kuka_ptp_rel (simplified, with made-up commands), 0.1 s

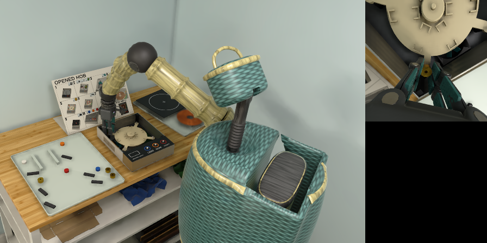R joints 125 -13 -20 93 37 -42 132, 809 -274 68, 0 0 -100, -29 96 0, 21. Torso joints 683. Base. Camera -215 926 1233, 37 -74 -57, -86 -50 10

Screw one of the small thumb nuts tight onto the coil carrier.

PTP_REL {A1 -0.25, A2 -0.57, A3 -0.73, A4 -0.01, A5 1.21, A6 -0.45, A7 3.17}
GRIP(17.8)
